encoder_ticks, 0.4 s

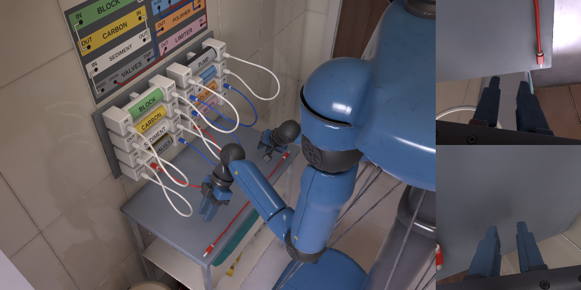R joints -15 -15 108 -22 -65 90, 453 -198 786, 55 -21 -81, 81 37 45, 25. L joints -20 -4 110 -32 -105 76, 424 211 843, 16 49 -86, -91 41 7, 25. Torso joints 683. Base. Camera -64 728 1831, 45 -56 -70, -81 -59 -5
1882,1876,3280,1794,1313,3078,25,1819,2006,3296,1685,853,2915,25,683,0,0,2048

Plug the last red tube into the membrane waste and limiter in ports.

1853,1934,3262,1754,989,3175,25,1849,1974,3243,1693,868,3115,25,683,0,0,2048
